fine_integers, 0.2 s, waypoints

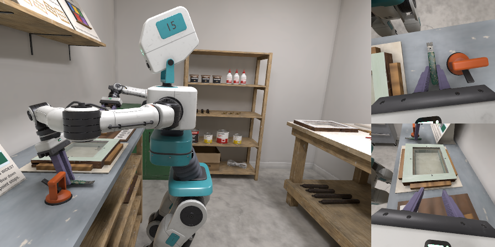R 476 -296 128, 16 68 -71, 97 -22 0, 60. L 402 281 23, -29 -1 -96, -4 100 0, 22. Base. Camera -1 1031 412, -2 -98 -21, -100 1 4
47580,-29589,12757,-19833,-15820,-8167,6028,40201,28078,2281,569,-28468,88,2213,0,0,0

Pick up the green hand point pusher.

47558,-29615,12777,-19832,-15820,-8176,6029,40296,27418,5580,1336,-28393,39,0,-2,0,-1
